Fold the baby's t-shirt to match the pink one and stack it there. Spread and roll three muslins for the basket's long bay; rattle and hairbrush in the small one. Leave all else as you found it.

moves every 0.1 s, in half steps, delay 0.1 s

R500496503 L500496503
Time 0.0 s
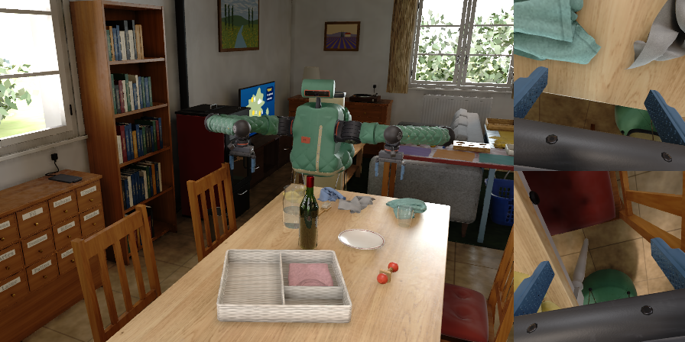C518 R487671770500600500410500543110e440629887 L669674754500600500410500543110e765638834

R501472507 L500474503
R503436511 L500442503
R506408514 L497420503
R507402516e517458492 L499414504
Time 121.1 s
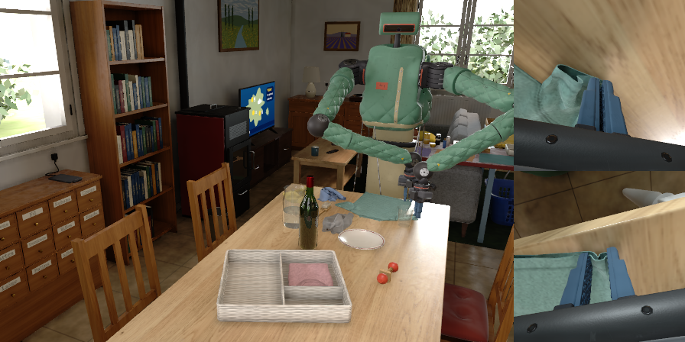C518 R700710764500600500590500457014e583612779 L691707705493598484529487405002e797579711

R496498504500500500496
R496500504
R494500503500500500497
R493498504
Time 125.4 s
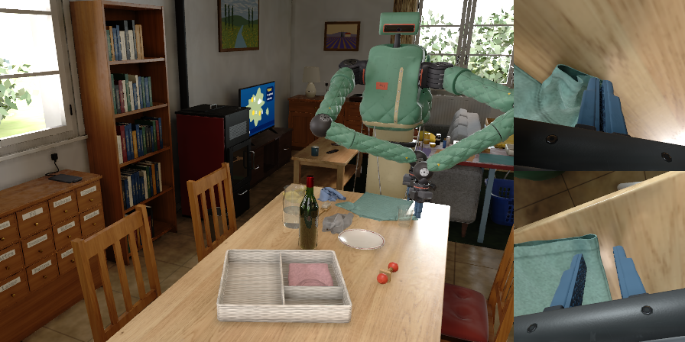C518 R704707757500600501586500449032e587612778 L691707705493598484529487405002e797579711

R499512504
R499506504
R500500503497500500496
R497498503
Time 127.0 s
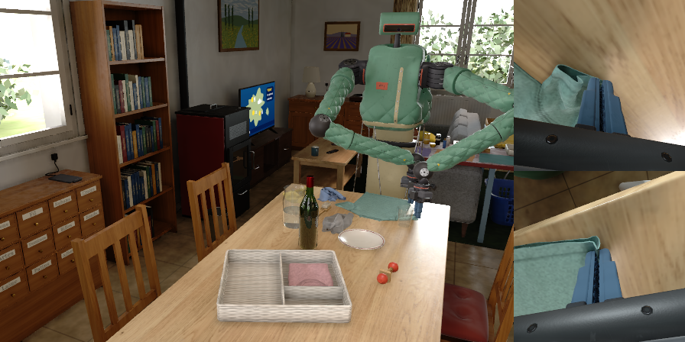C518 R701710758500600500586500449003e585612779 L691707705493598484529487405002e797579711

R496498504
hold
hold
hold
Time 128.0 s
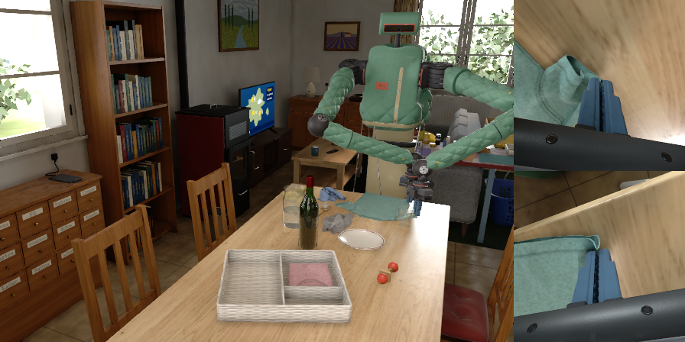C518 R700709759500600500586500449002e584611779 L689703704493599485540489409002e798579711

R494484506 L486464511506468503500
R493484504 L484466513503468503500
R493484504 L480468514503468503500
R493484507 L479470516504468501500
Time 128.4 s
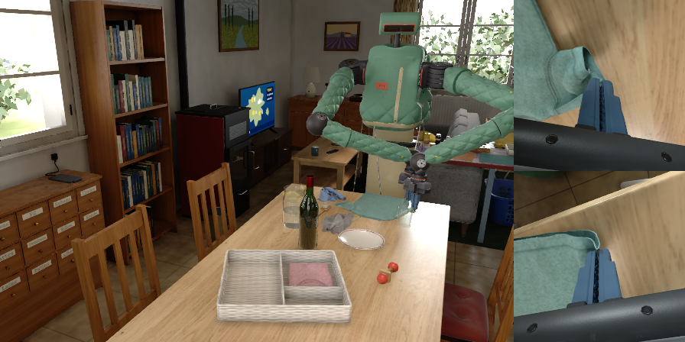C518 R699706759500600500586500449002e582610779 L687697706494599487559493419002e799578711

R492486508 L476468518506468503500
R489488508 L473472521504468504500
R489488508 L470474521503468503500
R489488508 L466478523504468501500e469504489
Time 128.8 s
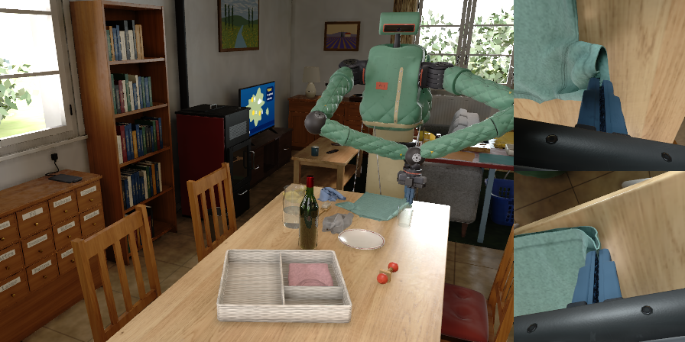C518 R697703760500600500586500449002e580608780 L681691710495599489578497438002e797579710

R490490510 L465480524504468501500
R487490510 L465482524504468501500
R487492510 L463484525503468503500
R486492511 L460486525503468503500
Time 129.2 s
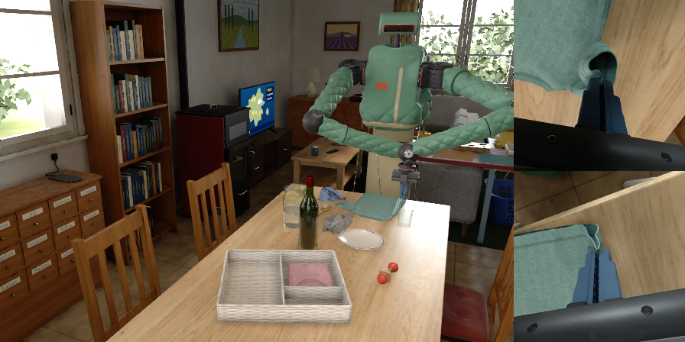C518 R694701762500600500586500449002e577607780 L674687714496599491591500458002e791580709

R486494511 L462490527503468500500
R484494510 L459492527504468501500
R486494508 L462496527503468503500
R487496510 L462498527501468501500
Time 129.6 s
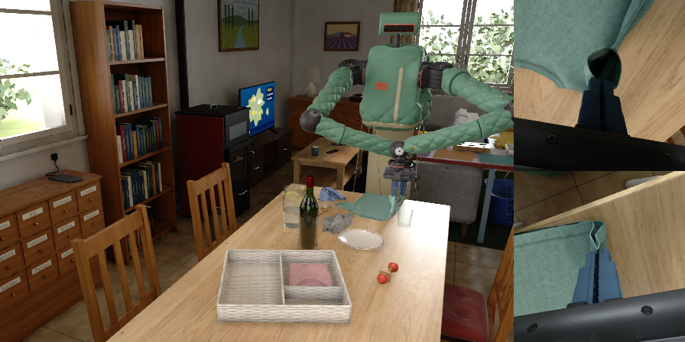C518 R692701763500600500586500449002e574606782 L666685719497600492598502479002e784584707

R487498510 L460500525503468500500
R486500511 L462504524504468501500
R487500510 L463506525503468503500
R487500510 L463508525501468501500e458526500
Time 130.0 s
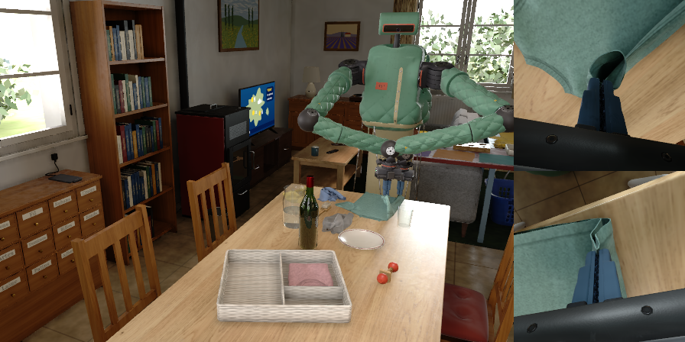C518 R689701765500600500586500449002e572606783 L657686724497600494600503506002e777590707

R489500508 L466512523503468500500e458524500
R489502508 L466514523503468500500
R489506508 L470516521503468500500
R489506508 L470518521503468500500
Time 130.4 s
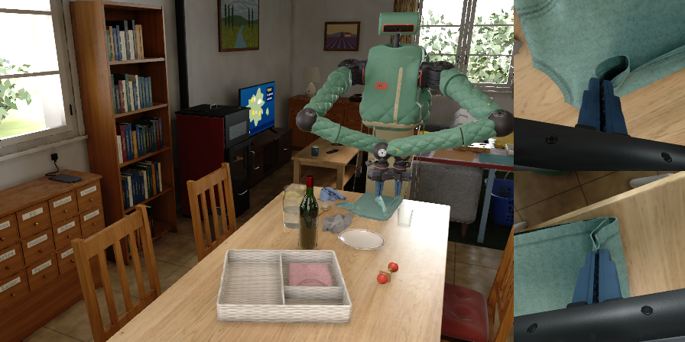C518 R686702767500600500586500449002e570606785 L650690729498600496596503529002e769595707

R490506507 L475522520503468500500
R492506508 L477522517501468501500
R493506507 L482524516501468501500
R493506507 L482526513503468500500
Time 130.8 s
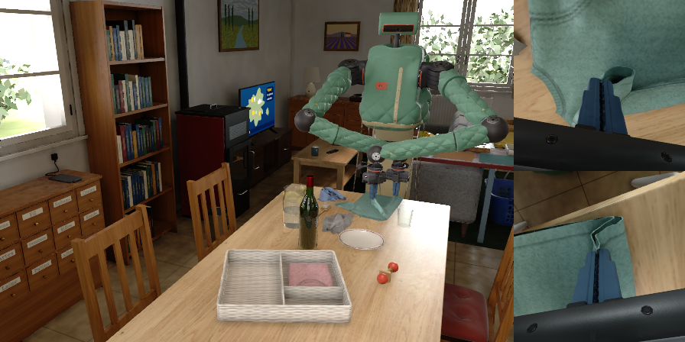C518 R685703768500600500586500449002e568606786 L645694732499600497587502548002e764602709

R494508506 L486526511501468499500
R496508504 L487526510501468499500
R497508503 L493528507501468499500
R497508503 L497526506503470500500
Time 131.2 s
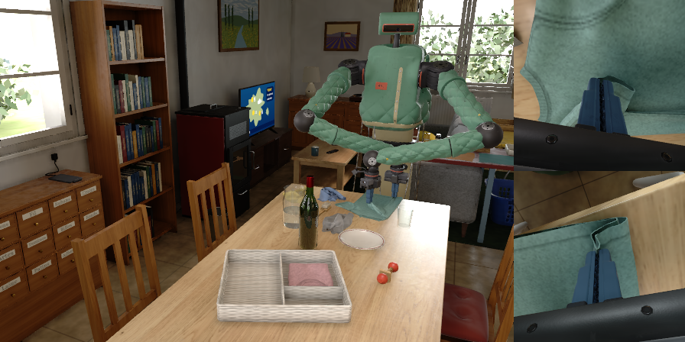C518 R683705768500600500586500449002e568607787 L642700734500600499573501568002e760609711

L499516504500480500500
hold
L497496503500500500500
hold
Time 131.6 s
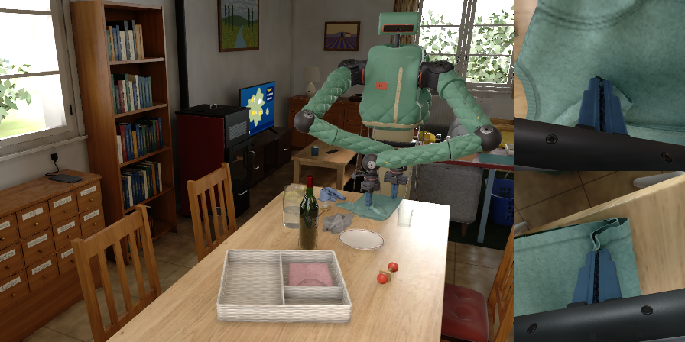C518 R683707768500600500586500449002e568608787 L642704734500600499562500578002e760613713

R500498503
L500498503
R500500503 L500504503e490500499
R497502503 L499510504
R496504504 L496512504
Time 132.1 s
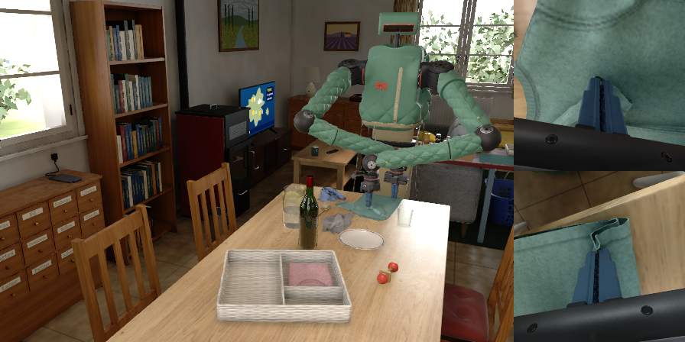C518 R683707768500600500586500449002e568608787 L642705735500600500563500578002e760613713

R496504504499500499510 L496512504500500500510
R497502506500500500506 L497506503500500500506
R497500506500500500508 L499500504500500500511
hold
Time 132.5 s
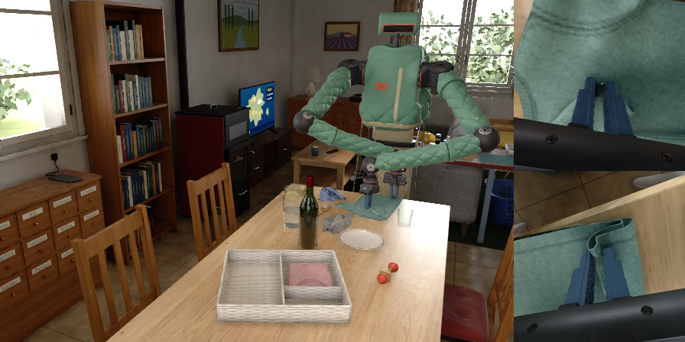C518 R683708769500600500586500449012e567609788 L641707735500600500563500578012e759614713

R497498503
hold
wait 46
R500498503500500500507 L499496501500500500507
R499498504
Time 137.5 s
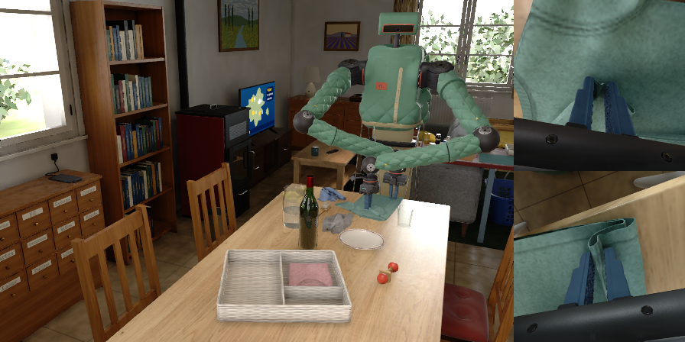C518 R682708769500600500586500449013e567609788 L641708735500600500563500578013e759614713

hold
hold
hold
hold
R499494501 L500496503
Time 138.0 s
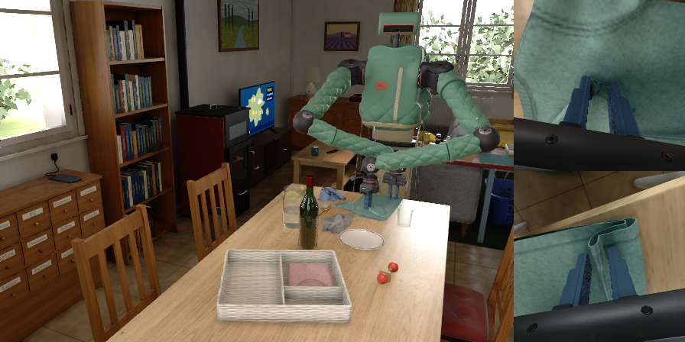C518 R682708769500600500586500449020e567609788 L641707735500600500563500578020e759614713

R497480503 L499482504
R496464504 L497466503
R497456506 L497458503
R499456504 L496458504
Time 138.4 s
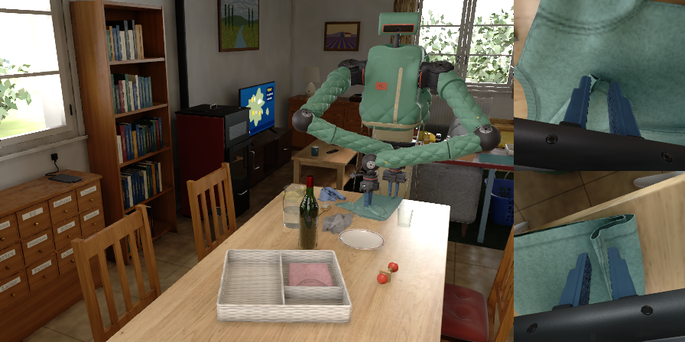C518 R682704769500600500586500449020e565607788 L641703735500600500563500578020e759612713

R497456503 L497456503
R497458503 L499458504
R497458503e492470494 L499460504
R497458503 L497460503
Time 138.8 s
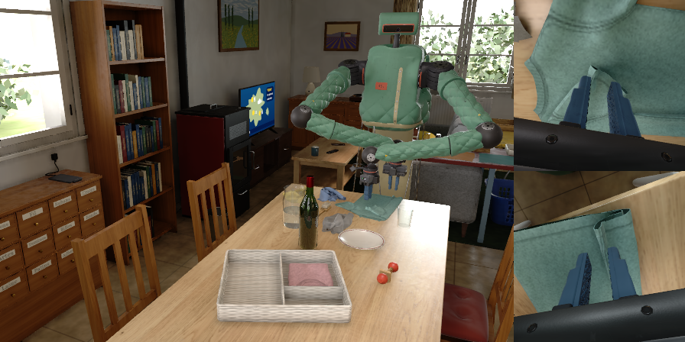C518 R681695770500600500586500449020e564602787 L640695735500600500563500578020e760609711

R499472504 L499472501
hold
hold
hold
hold
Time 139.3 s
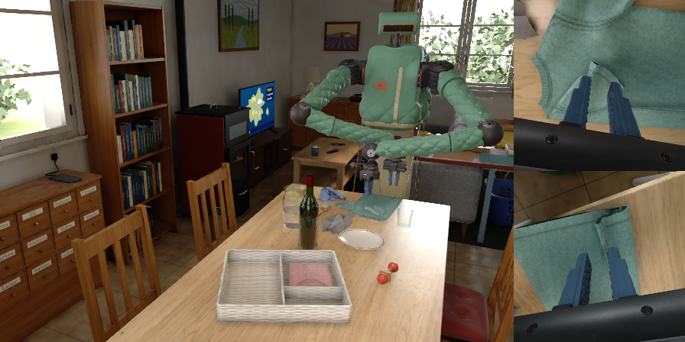C518 R681690770500600500586500449020e563598786 L640690735500600500563500578020e760607710

hold
L500498506
hold
hold
hold
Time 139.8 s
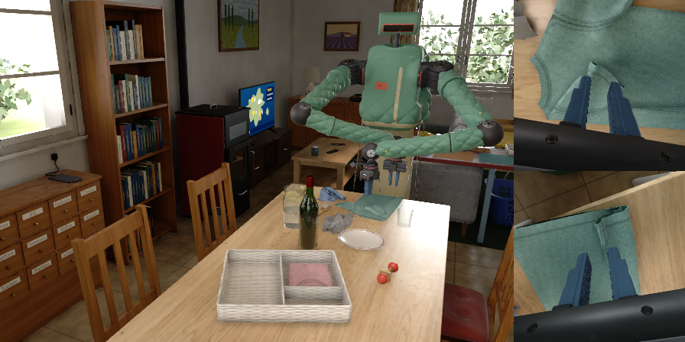C518 R681690770500600500586500449020e563598786 L640691736500600500563500578020e760607710

R463492511 L525494494499486499500
R429488520 L551488486499472499500e549494501
R415486525 L562486483500468500500e562490503
R415486525 L562484483500468500500
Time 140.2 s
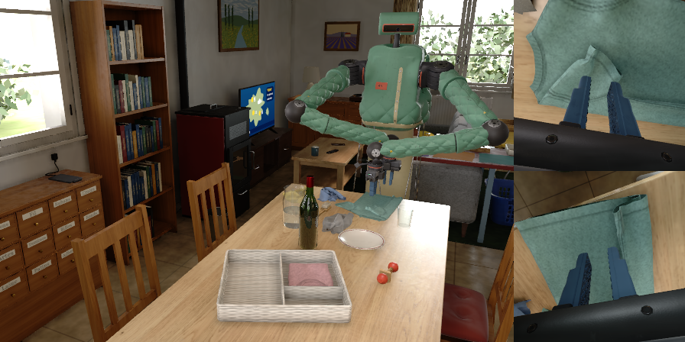C518 R671689772500600500586500449020e556596791 L647689733500600500552500585020e765606711

R417486524 L562486483500468500500
R417486524 L564486482500466500500
R417488524 L561486482500468500500
R419488521 L558488487500468500500
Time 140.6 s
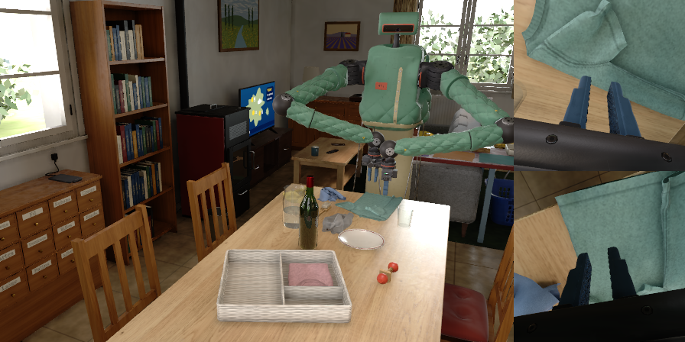C518 R654687777500600500586500449020e541589804 L661687729500600500530500596020e781604713

R431492501 L540494509499468499500
R448498482 L514498534499468499500
R453504473e484478516 L503502545500470500500
R453504470 L504502549500470500500
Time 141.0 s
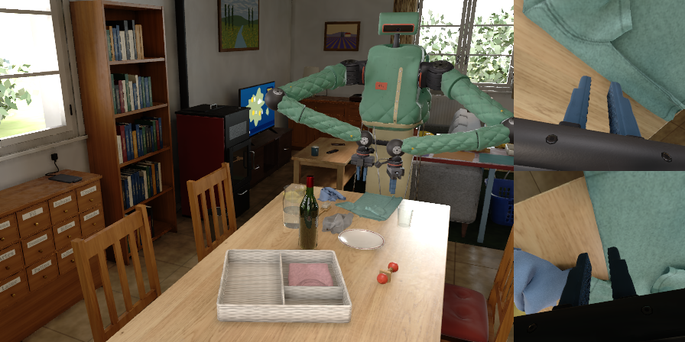C518 R641686777500600500586500449020e531584815 L667686731500600499509500600020e790605715

R456502470 L506502548500468500500e494518506
R459500473 L504500547500470500500
R455500472 L506502548500470500500
R455500472 L504502549500468500500
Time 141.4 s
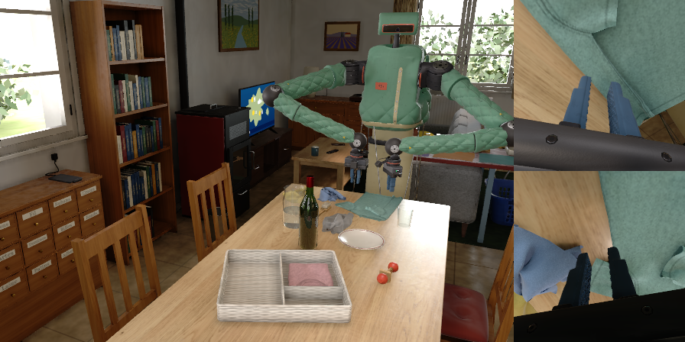C518 R630687769500600500586500449020e528580818 L669687742500600500484500599020e790609717

R455502472 L503502548500468500500
R456502473 L504502547500470500500
R455502472 L504502547500470500500
R459504473500500500503 L500504548500470500503
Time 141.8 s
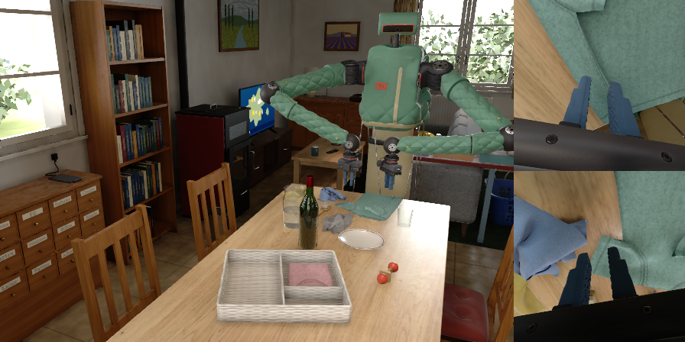C518 R622687763500600500586500449020e525577822 L669688750500600500463500593020e790615720

R465512476 L483510559500466500500
R472518483499500501505e503502497 L463520571500464500505e443554514
R475524486 L450524575500466500500
R477524486500500500504 L450524572500466500503
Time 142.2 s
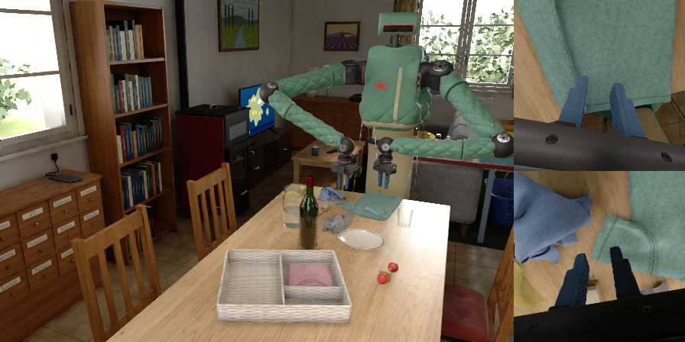C518 R613691758500600500586500449025e524577824 L664691764500600500439500579026e784624723

R477524486 L452526574500466500500
R480522486 L450524575500466500503
R479522487 L452522574500466500500e435560537
R480520486 L456522569500466500500e441554537
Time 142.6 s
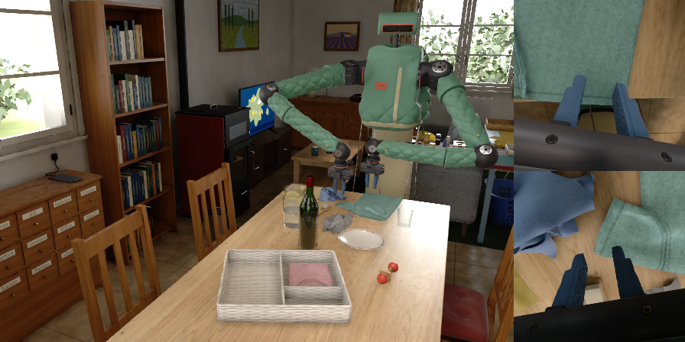C518 R609696755500600501586500449029e524579824 L655696778501600500423501564032e770638730

R487512490 L473514544499478501500
R497504497499500501503
hold
R504496501 L504498501
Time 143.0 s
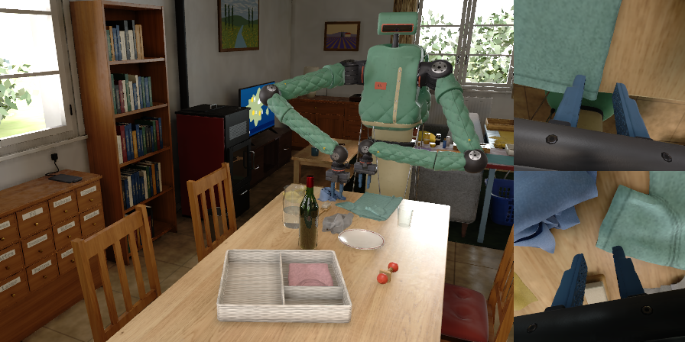C518 R606699753500600500586500449033e524580824 L648699787500600499414501551032e762646735

hold
hold
hold
hold
hold
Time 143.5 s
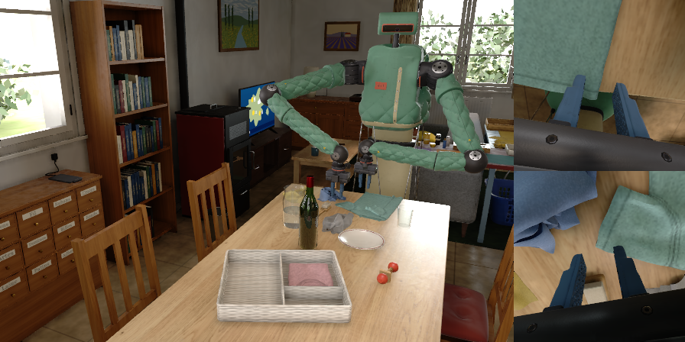C518 R606699753500600500586500449032e524580824 L649699787500600500414500551032e762646735

R506498500 L504496499
L506496497
L504498499
hold
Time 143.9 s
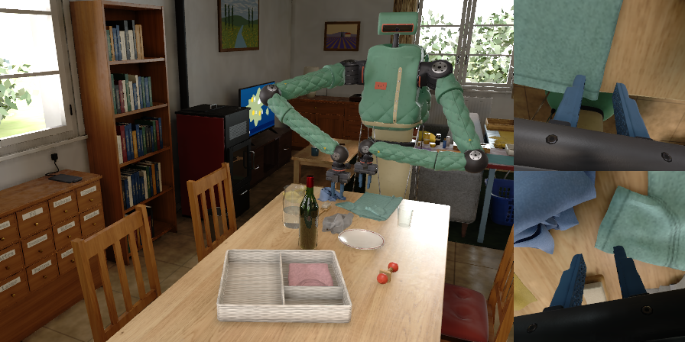C518 R606699753500600500586500449032e524580824 L649699787500600500414500551032e763646735

hold
R497526503 L499526507
R494550503 L494552511
R496548504 L496548507
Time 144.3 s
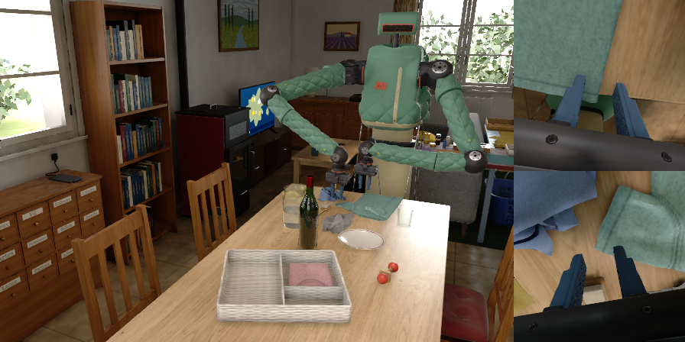C518 R605703753500600500586500449032e525581824 L649703788500600500414501551032e763646736

R500524500 L500526503
R503514500 L503514503
R504510501 L503512503
R503506503 L501506501
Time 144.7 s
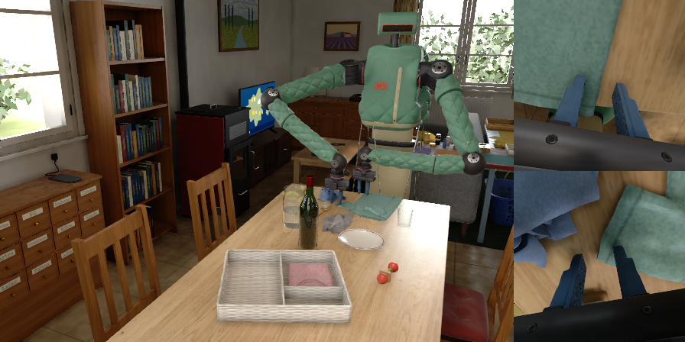C518 R605709753500600500586500449032e526586824 L648709788500600500414501551032e763649739

R501500501500500500495 L503500500500500500495
R503498500
R504498499500500500490 L504500499500500500491
L507500499
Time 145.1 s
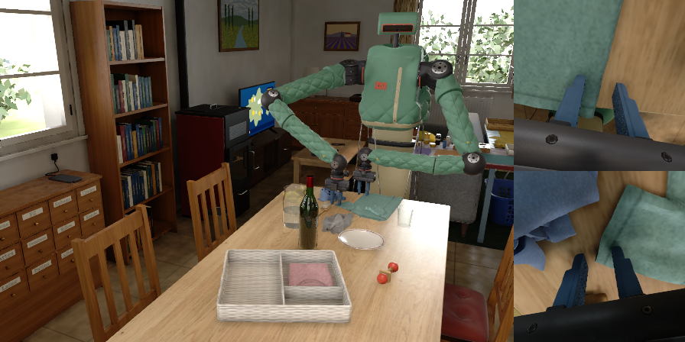C518 R605710753500600500586500449022e526586824 L648710788500600500414501551032e763650739

R506498500500500500496 L508500497500500500486
R507498499
R507498499500500500496 L507500499501500501486
R507498499 L507500499
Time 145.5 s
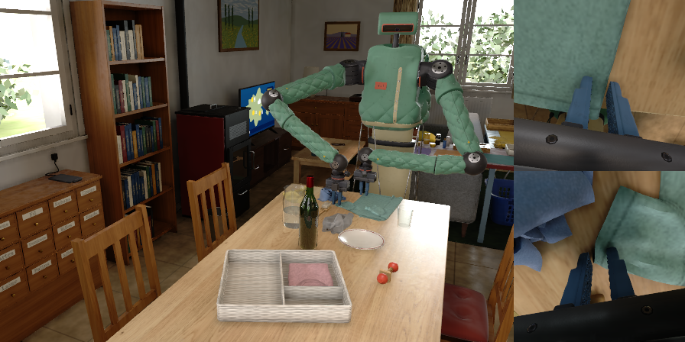C518 R606710752500600500586500449014e527587823 L649710788501600500414501551013e764649739

R506498500500500500495 L507500499500500500497e501492493
R506498500 L507500499
R506498497500500500497 L507500499500500500497
R507498499 L507500499
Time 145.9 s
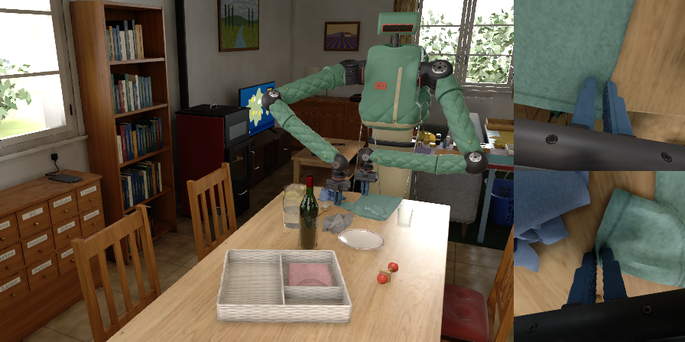C518 R607710752501600500586499449003e527587823 L650710787500600500414500551005e765648738

R507498499499500501495 L507500499500500500495
R507498499 L507500499
L507500499
hold
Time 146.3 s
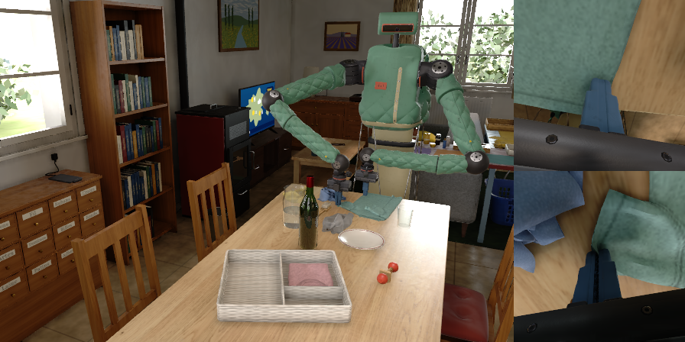C518 R608710751500600499586500449002e528587822 L650710787500600500414500551000e766648738

R503498500 L504500499
hold
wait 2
L503492500
L503484500
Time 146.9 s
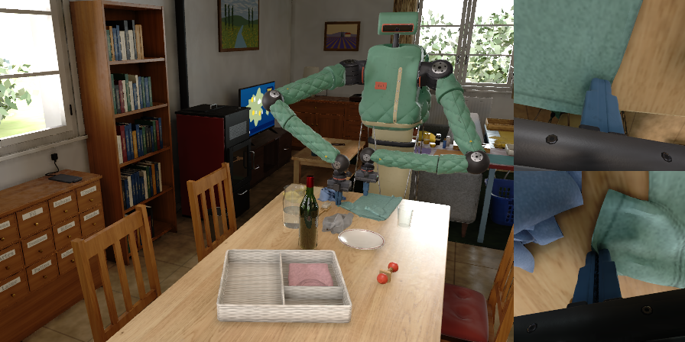C518 R608710751500600499586500449002e528587822 L651710787500600500414500551000e766648738

L501480501
L501480501500500500511
L500486503497500497500
L497492506496500493521
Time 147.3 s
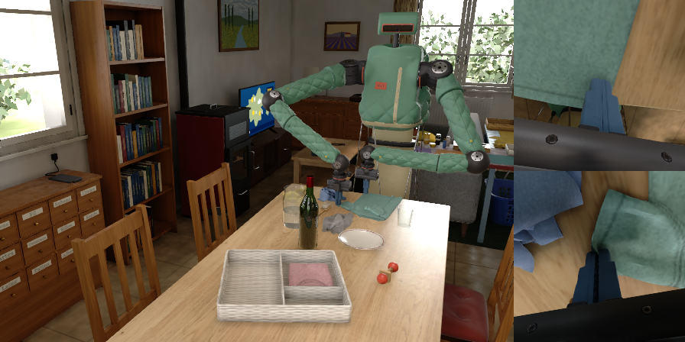C518 R608710751500600499586500449002e528587822 L651706786501600500414501551009e766647737

L494496506497500492500
L494498506497500492511
L494498506494500492500
R504498501 L496498504496500493500
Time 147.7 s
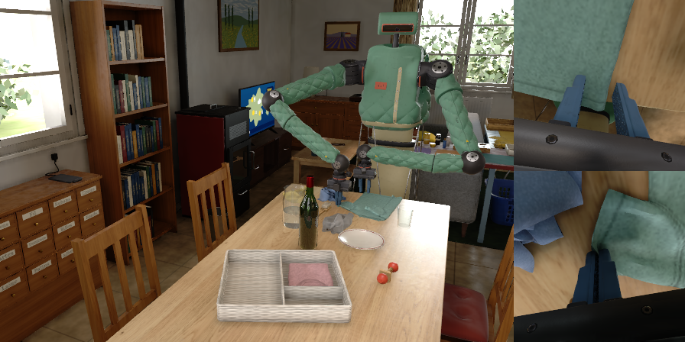C518 R608710751500600499586500449002e528587822 L650706787506600498414506551032e761648737

L499502501
L501508501499500499500
L501512501
L501510501
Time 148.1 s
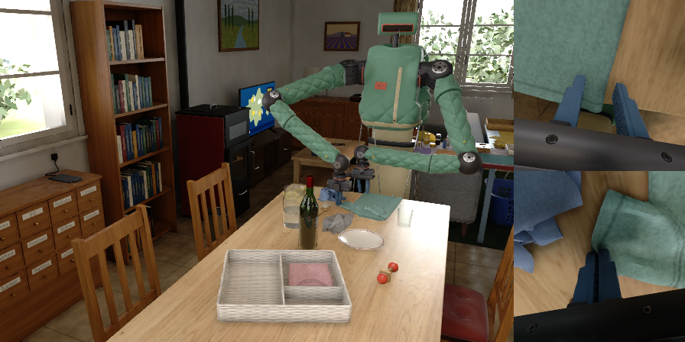C518 R608710751500600499586500449002e528587821 L649707788510599495415511551032e757649737

R501498501 L503510500
L503510500
L503506503
L503500503500500500496
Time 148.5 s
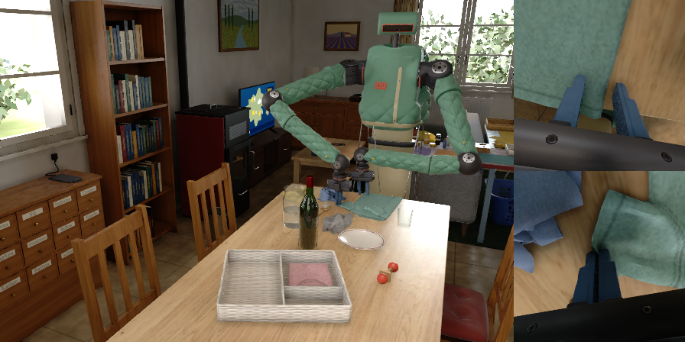C518 R608710751500600499586499449002e528587822 L649710788510599495415511551031e757649738

L504500501
L504500501500500500492e499494493
L506500500
L507500499500500500497
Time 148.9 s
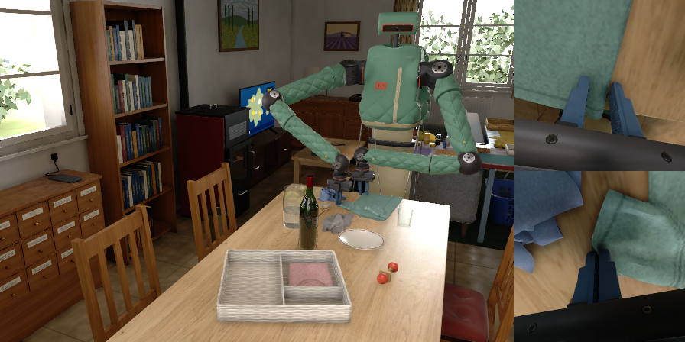C518 R608710751500600499586499449002e528587822 L649710788510599495414511551024e757649738

L507500499
L507500499500500500495
L507500499
L507500499500500500495
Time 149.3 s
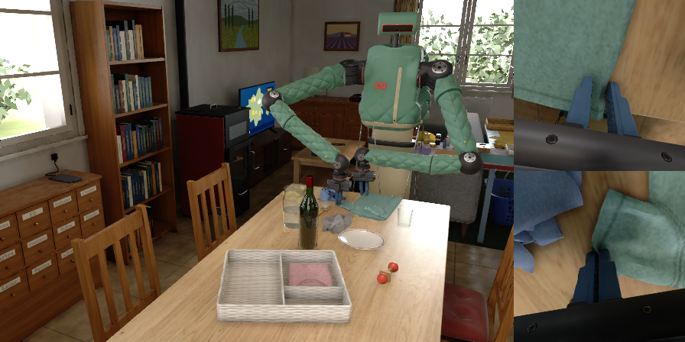C518 R608710751500600499586499449002e528587822 L650710787509599495414510551017e758649737

L507500499
L507500499500500500496
L507500499
L507500499500500500497
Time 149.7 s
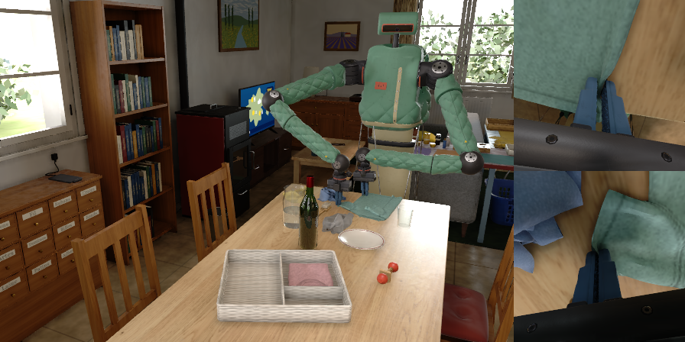C518 R608710751500600499586499449002e528587822 L651710787509599495414510551008e759648737

L507500499
hold
L507500499
hold
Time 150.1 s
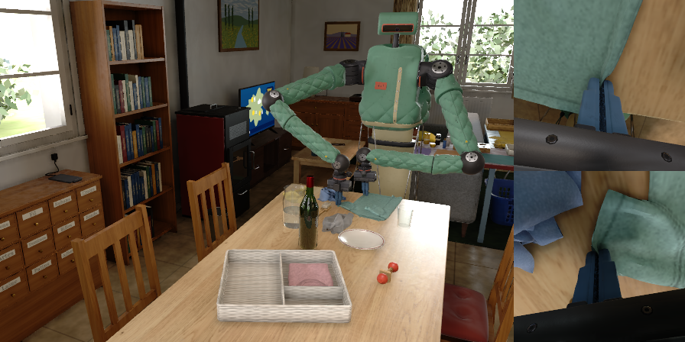C518 R608710751500600499586499449002e528587822 L651710786509599495414510551003e760648737

hold
hold
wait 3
R506478500e504488487 L507492499
R511458497 L510484499
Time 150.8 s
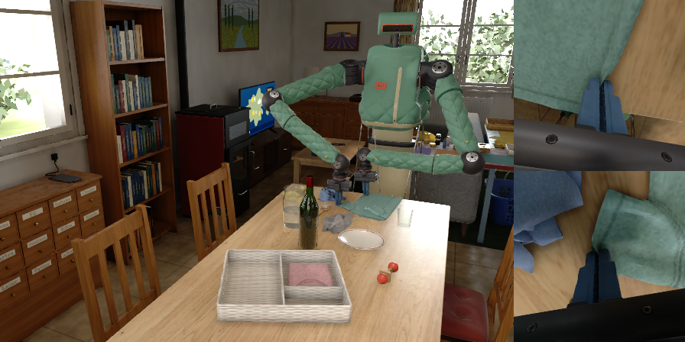C518 R608710751500600499586500449002e528587822 L652710786509599495414510551003e761648737

R516448493 L510478499
R518452493 L508478500
R523454489 L508480497
R530454484 L510482496
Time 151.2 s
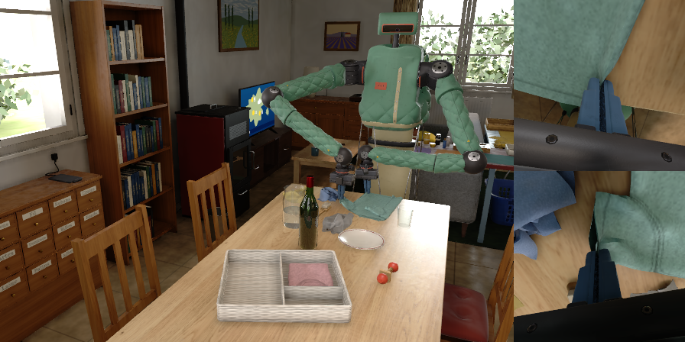C518 R611700750500600499586500449002e527582820 L653706786509599495414510551003e762647736

R534460483 L511482494
R537462480 L516484493
R542466477 L517486492
R547470476e530494456 L517486492
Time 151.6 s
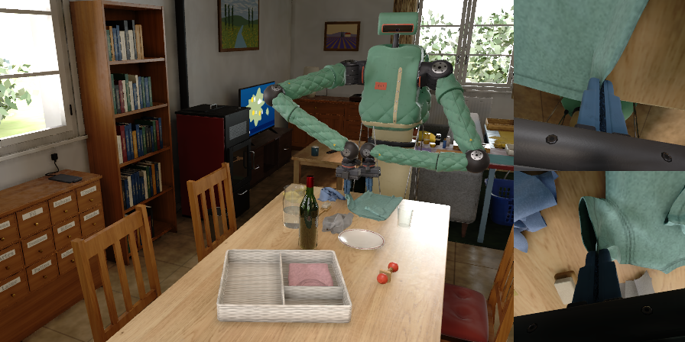C518 R618692745500600499586499449002e529579816 L656703784509599495414510551003e764646735

R548474475e533494453 L518488493
R550478473 L518490493
R552484473 L520492492
R552488470 L520494492
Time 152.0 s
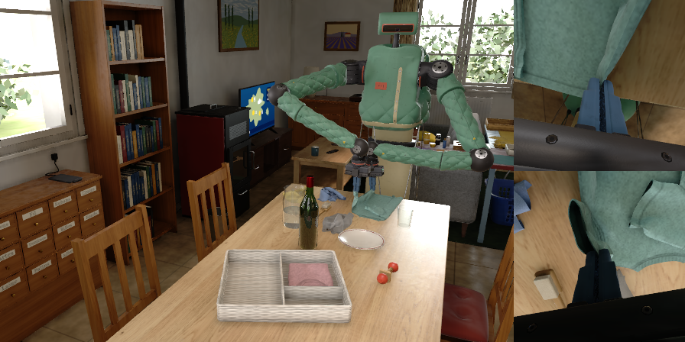C518 R628687740500600500586500449002e535577807 L659701782509599495414510551003e768644734

R552492470 L520496492e516484490
R554496472 L518498490
R554502472 L518500490
R550508473500500500500e545516458 L518500493
